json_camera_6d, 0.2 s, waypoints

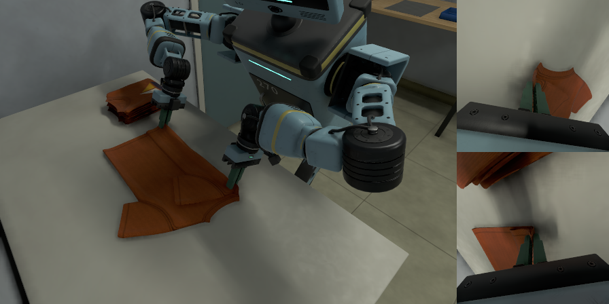R -236 -100 1023, -31 86 41, 69 -10 72, 5. L 11 91 813, -32 85 41, -68 9 -72, 4. Base. Camera 1443, 0 -74 -67
{"right": {"position": [-0.236, -0.100, 1.023], "rotation": [-0.656, -0.508, 0.558, 0.687, -0.097, 0.720], "gripper": 0.005}, "left": {"position": [0.011, 0.091, 0.813], "rotation": [0.655, 0.513, -0.555, -0.683, 0.089, -0.725], "gripper": 0.004}, "base": [0.000, 0.000, 0.000]}

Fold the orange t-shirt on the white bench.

{"right": {"position": [-0.225, -0.105, 1.029], "rotation": [-0.657, -0.509, 0.556, 0.710, -0.171, 0.683], "gripper": 0.006}, "left": {"position": [0.023, 0.085, 0.821], "rotation": [0.655, 0.516, -0.552, -0.708, 0.164, -0.687], "gripper": 0.006}, "base": [0.000, 0.000, 0.000]}
